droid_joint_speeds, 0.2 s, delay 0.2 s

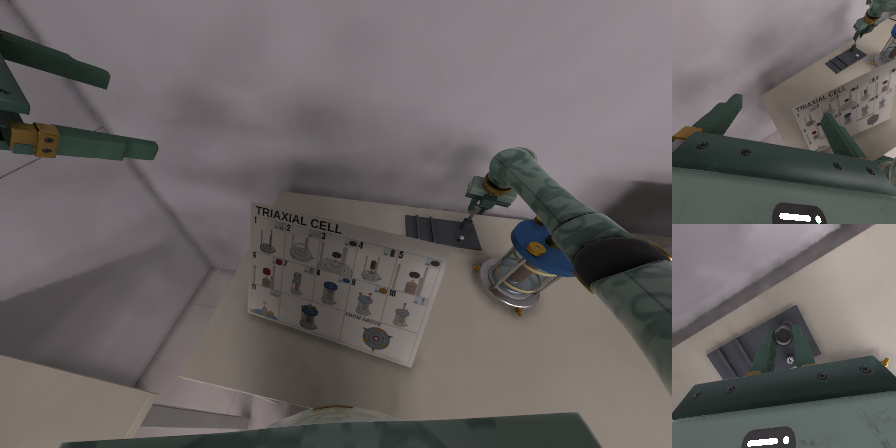R joints 61 38 -43 49 70 -88 -124, 623 -474 957, 29 -17 -94, -49 -87 1, 23. L joints 80 72 -30 135 -116 93 -25, 396 230 1347, 69 -45 -57, -71 -59 -40, 110. Torso joints 409. Base. Camera 123 -3 1445, 68 -3 -73, -4 -100 0

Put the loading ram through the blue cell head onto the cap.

[0.02, 0.03, 0.02, 0.08, 0.04, -0.11, 0.06, 1.00, 0.00, 0.01, 0.01, 0.00, 0.01, 0.00, 0.00, 0.00, 0.000, 0.000, 0.000, 0.00]
